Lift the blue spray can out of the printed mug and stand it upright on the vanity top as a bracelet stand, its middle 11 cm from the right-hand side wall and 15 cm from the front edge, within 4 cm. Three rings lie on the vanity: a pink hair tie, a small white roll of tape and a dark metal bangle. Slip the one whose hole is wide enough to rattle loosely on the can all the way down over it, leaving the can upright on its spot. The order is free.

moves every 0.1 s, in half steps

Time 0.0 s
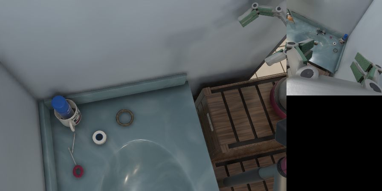C569 R570659348424556466459500591112

R499498496
R483508496499502503500
R459524490498504505494
R434542486496506506500
R415552482494508507489
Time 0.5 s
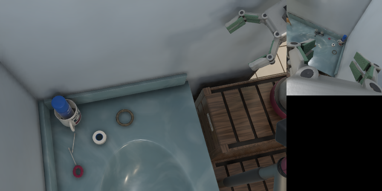C569 R561665346422553467462501592103

R404558483493510505500
R400558482495510504497
R398558483496512501500
R398556483496514501496
R398556483498514501500
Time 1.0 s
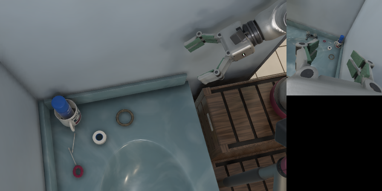C569 R535680343418550474472504596094

R399556485497514499496
R398556483499516498500
R400556482499518498496
R399554480499518498500
R400554482499518498497
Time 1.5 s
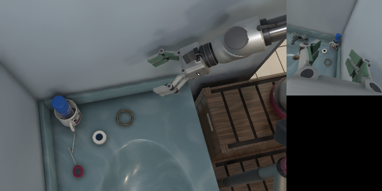C569 R512694340416552484484505599085

R399552480501518497500
R400552478501518497496
R400550476501520497500
R400550476501520497500
R401548473501522497500
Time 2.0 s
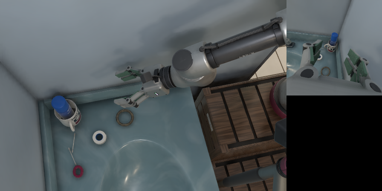C569 R487708335416554498501504600078

R401548473501522497500
R401548473501522497500
R401550473503522497497
R402550477504522499497
R406550480504520499500
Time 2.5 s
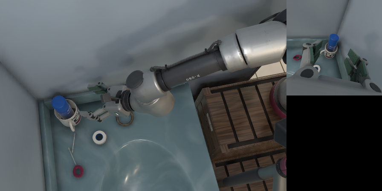C569 R459724329420557518523501597077

R421542487502518499497
R441532492502514499500
R464516495501508502500
hold
R499496498
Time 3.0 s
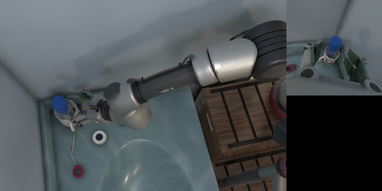C569 R448730328422558525531500595075

hold
hold
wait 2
R502496499
R502492499
R504492499
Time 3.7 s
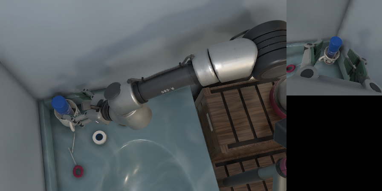C569 R448730328422557525531500595075

hold
hold
hold
R489514504
R472532511500500500494
R455546516
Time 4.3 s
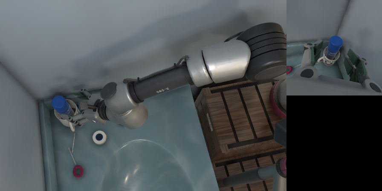C569 R444734330422558525531500595075

R447544517501500502493
R448538517
R454530514
R463522511
R473518507
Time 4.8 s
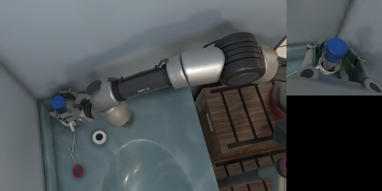C569 R432744333422557525531500595068

R484508504
hold
hold
R504496499500500500465
hold
hold
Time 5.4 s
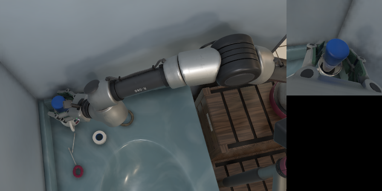C569 R431745334422557525531500595068

hold
hold
hold
hold
hold
R502466499
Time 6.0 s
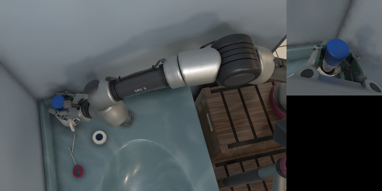C569 R431745334422557525531500595047

R502432499
R504396499
R506384498
R510376498
R524386501
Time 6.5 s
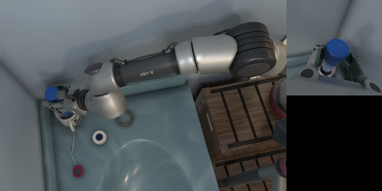C569 R431722334422558525531500595047

R560426504
R595468507
R617500507
R621512507
R621520507
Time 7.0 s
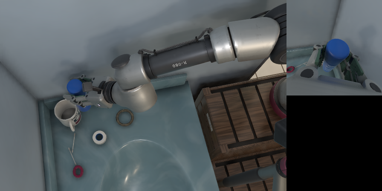C569 R453714336421557525530500595047

R620520508
R621520507
R621520507
R622522509
R622522509
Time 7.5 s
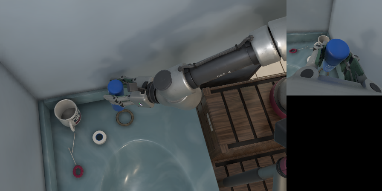C569 R480718338421557525530500595047

R620520510
R620522508
R613532506
R601546504
R577564503
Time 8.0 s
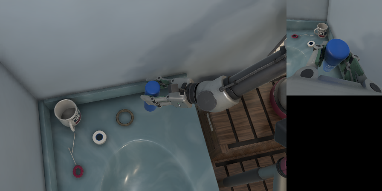C569 R512726340422557525530500595047

R553576502
R529572501
R514556498
R507532497
hold
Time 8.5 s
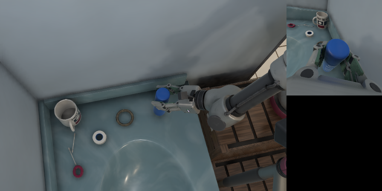C569 R519742341422557525531500595047

hold
hold
R502508499
R502518499
R501522497
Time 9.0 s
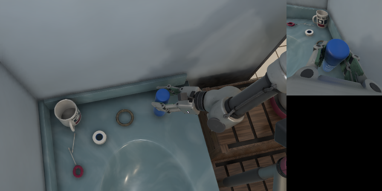C569 R519744341422557525531500595047

R501516497500500500522
hold
hold
hold
hold
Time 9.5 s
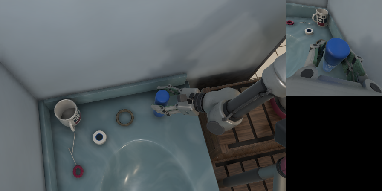C569 R519746341422557525531500595069

R502498499
hold
hold
R515472494500500500506
R529446491
R531416485500506500500
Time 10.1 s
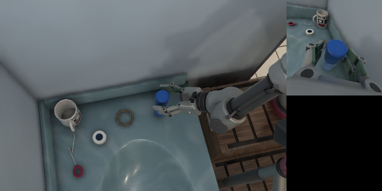C569 R522742340422557525531500595070

R521402483500514500500
R508404477501524502500
R497420476500532500500
R486440471500538500500
R482454471500540500500
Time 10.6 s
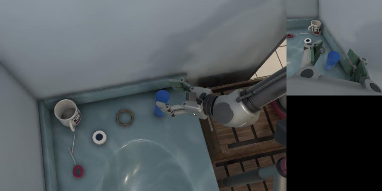C569 R523721335429556542551500586076

R476470469500540500500
R471484466500538500500
R460502460501538502500
R449522458501536502506
R439548460503528501500
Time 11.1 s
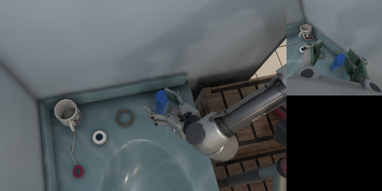C569 R514720326447556564577500564076

R435568468503516501510
R437582478501504504500
R441590492501494504512
R446594505501486504500
R451596513501484502503
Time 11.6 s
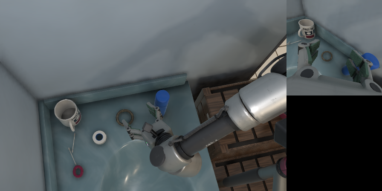C569 R498741322449554567580499561089

R460590523501484502500
R467582526500488500500
R478564526498492501500
R485546521
R494522513
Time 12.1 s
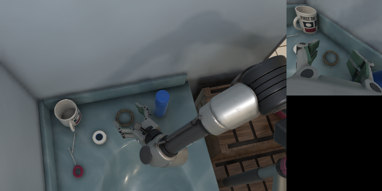C569 R490760328444554563575500566092

R500506504
hold
hold
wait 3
R488514513502500499496
R476532527502500499495
